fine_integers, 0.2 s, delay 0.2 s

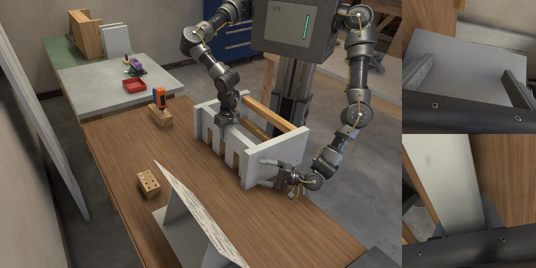R 456 -96 140, 0 -1 -100, 92 -40 0, 34. L 543 128 96, 34 -94 1, 2 2 100, 108. Base. Camera 1399 449 937, -65 -48 -59, -59 81 -1
45551,-9606,14019,26195,17240,-151,3448,54348,12850,9598,15392,2961,2546,10829,0,0,0

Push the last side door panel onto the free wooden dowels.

46016,-8149,14119,26117,17455,14,0,53851,10333,9942,16414,2217,2744,10951,-2,0,-2
